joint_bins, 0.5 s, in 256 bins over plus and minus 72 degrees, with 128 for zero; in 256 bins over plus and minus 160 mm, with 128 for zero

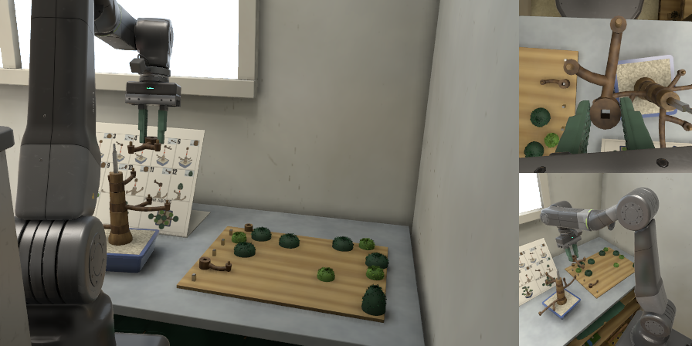R joints -6 29 72 2 94 8, 518 -11 308, -26 1 -97, 5 100 0, 29. Torso joints 465. Base. Camera -518 -308 555, 95 5 -29, 6 -100 2

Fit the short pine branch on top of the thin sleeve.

118 131 117 128 136 127 54 128 128 128 128
